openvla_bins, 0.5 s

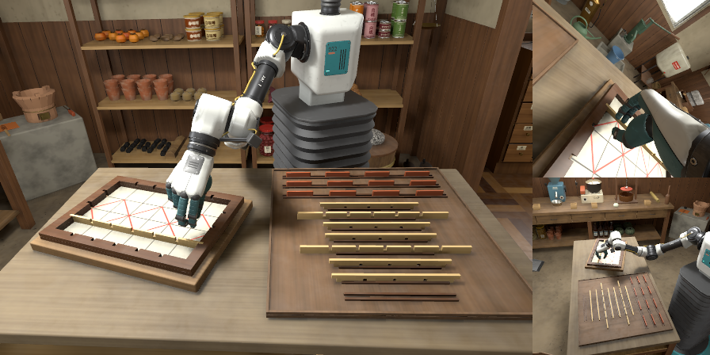R -154 85 780, -16 84 52, -22 48 -85, 15, tips 16 32 124, 21 62 125, 4 62 125, -9 38 59, -21 38 55. Base. Camera 531, -3 -87 -50

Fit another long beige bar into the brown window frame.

219 131 118 127 123 112 42 128 128 128 128 128 128 128 128 128 128 128 128 128 128 128 128 128 128
